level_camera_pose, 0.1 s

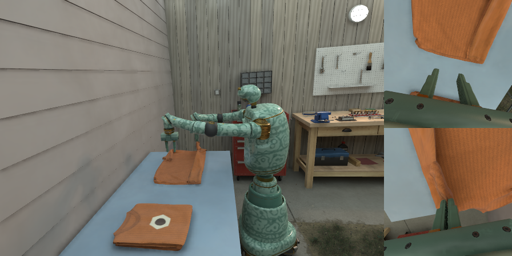R 4 569 1721, 0 100 0, -99 0 12, 3. L -175 477 1268, 0 100 -1, 99 0 -13, 38. Base. Camera 723, -2 25 97, 100 7 0
R501642680500600500401500512003 L456619567500600499599500487038 B500500500

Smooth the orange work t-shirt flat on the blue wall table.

R501642680500600500401500512000
